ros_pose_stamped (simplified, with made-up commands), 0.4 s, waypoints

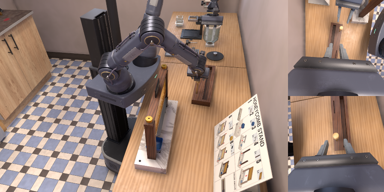R 430 94 183, -11 57 -81, 98 19 0, 50. L 428 255 348, 9 -38 -92, -97 -26 1, 22. Base. Camera 696 -937 981, -39 64 -66, 88 47 -6
right_pose: {position: {x: 0.4304, y: 0.0938, z: 0.1832}, orientation: {x: -0.606, y: -0.734, z: -0.194, w: 0.238}}
right_gripper: {position: 0.0502}
left_pose: {position: {x: 0.4283, y: 0.2545, z: 0.3481}, orientation: {x: 0.779, y: -0.595, z: 0.156, w: 0.125}}
left_gripper: {position: 0.0220}
base: {forward: 0.0000, left: 0.0000, turn_left: 0.000}

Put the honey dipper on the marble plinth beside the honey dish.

left_pose: {position: {x: 0.4479, y: 0.3446, z: 0.3381}, orientation: {x: 0.779, y: -0.595, z: 0.154, w: 0.124}}
base: {forward: 0.0000, left: 0.0000, turn_left: 0.001}
